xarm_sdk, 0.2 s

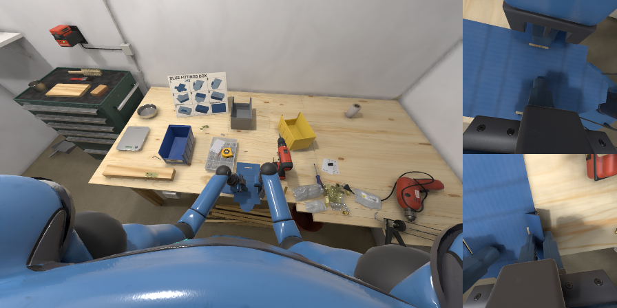R 441 -128 837, 0 -1 -100, -1 -100 1, 16. L 431 -39 829, 1 -52 -85, -100 -2 0, 0. Base. Camera 98 6 1685, 55 6 -83, 10 -99 0
right.set_servo_cartesian([441.0, -128.5, 836.7, 179.7, 0.0, -0.4])
right.set_gripper_position(141)
left.set_servo_cartesian([430.9, -38.7, 829.3, -179.9, -31.4, -89.0])
left.set_gripper_position(0)
base.move(0.0, 0.0, 0.0)

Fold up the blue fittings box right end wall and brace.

right.set_servo_cartesian([441.2, -124.1, 834.0, 180.2, 0.1, -0.4])
right.set_gripper_position(105)
left.set_servo_cartesian([430.8, -39.5, 826.0, -180.1, -31.6, -88.9])
base.move(-0.1, 0.0, 0.0)
